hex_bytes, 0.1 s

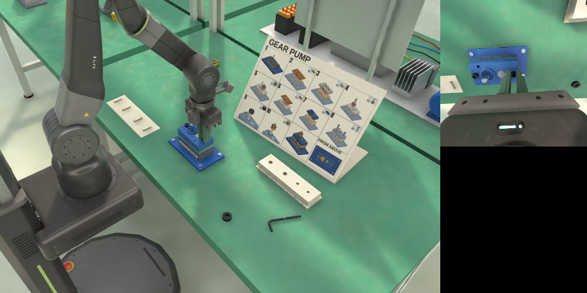R -41 789 853, 1 100 1, 66 0 -75, 11. Base. Camera 879, 1 70 72, 100 -1 0

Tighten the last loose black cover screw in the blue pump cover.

800800800800800800C44800800800
